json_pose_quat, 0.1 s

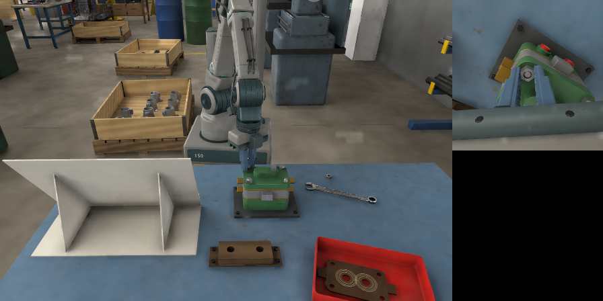R 442 139 120, 0 0 -100, -67 74 0, 16. Base. Camera 1234 164 635, -86 -10 -51, -11 99 -1
{"arm": {"position": [0.442, 0.139, 0.120], "rotation": [0.001, -0.357, 0.934, 0.002], "gripper": 0.016}, "base": [0.000, 0.000, 0.000]}

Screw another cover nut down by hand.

{"arm": {"position": [0.442, 0.137, 0.120], "rotation": [0.001, -0.357, 0.934, 0.000], "gripper": 0.000}}
